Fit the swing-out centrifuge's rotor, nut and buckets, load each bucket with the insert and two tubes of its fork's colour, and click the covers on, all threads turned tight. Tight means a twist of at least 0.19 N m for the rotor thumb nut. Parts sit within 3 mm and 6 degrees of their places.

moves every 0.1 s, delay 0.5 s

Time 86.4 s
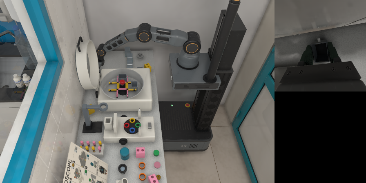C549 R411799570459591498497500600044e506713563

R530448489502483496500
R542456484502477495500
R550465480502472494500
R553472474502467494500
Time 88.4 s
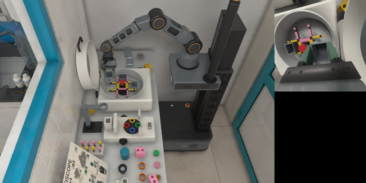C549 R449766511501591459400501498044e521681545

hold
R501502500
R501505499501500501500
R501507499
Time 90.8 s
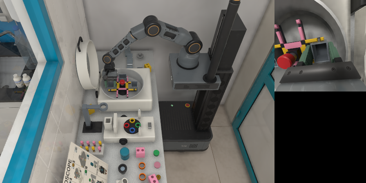C549 R449784510500591459400499497056e516689543

R500491500
R501481501
R504469504501503498500
R508463510502507496511
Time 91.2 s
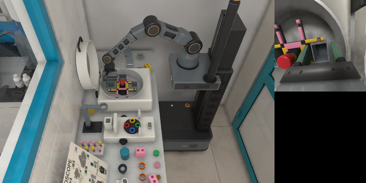C549 R449784510500591459400499497058e516689543

R519465523505516491500
R531473536509526486500
R539485543511532484500
R541496545512534485500
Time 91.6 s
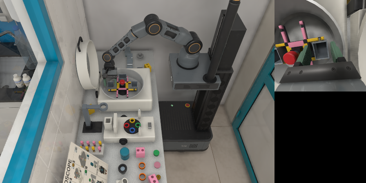C549 R450777511501592460400500499058e519684544

R542502547513535485500
R542504547514536486500
R542505548515536487500
R542505547516536489500
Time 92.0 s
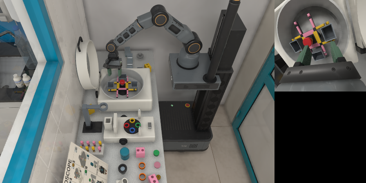C549 R461765524505595469407515533065e529671549

R541510547516536490500
R539518543516534492500
R533529536514528494500
R525537527511521496500
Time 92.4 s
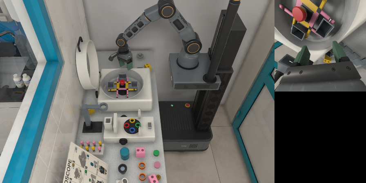C549 R479766543512598483440521577069e538663554

R515539517507513498500
R507534508503506499500
R501503500501501500500
R500501501
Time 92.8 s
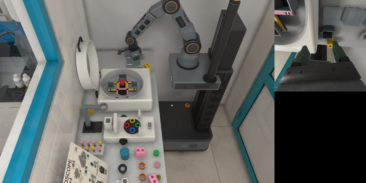C549 R496773561518598497486506599069e542661559

R500501501500500500500
hold
hold
R501501504502501499500
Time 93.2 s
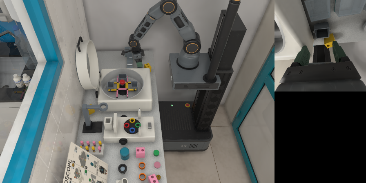C549 R498778563519598498494503600069e540662560

R502503506503503499500
R503506507503503499500
R503510508503503499500
R502516508
R502524508
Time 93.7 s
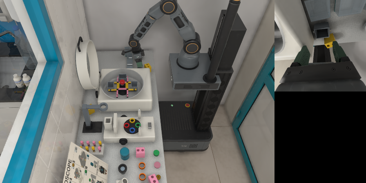C549 R498778564520598499494503600069e540662560

R502531508
R497501501500500500500 B500500500
hold
R500501502506500498503
